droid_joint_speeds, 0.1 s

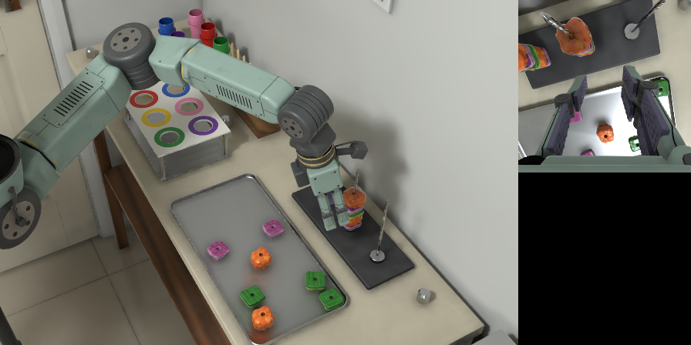R joints -41 107 85 96 84 85 -52, 795 -88 122, 24 -2 -97, -8 -100 0, 44. Torso joints 605. Base. Camera 421 -857 1049, 21 68 -70, 95 -30 -1

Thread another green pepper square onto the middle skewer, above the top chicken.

[0.11, -0.22, -0.04, 0.04, -0.01, -0.10, 1.17, 0.63, 0.002, 0.000, 0.000, 0.00]
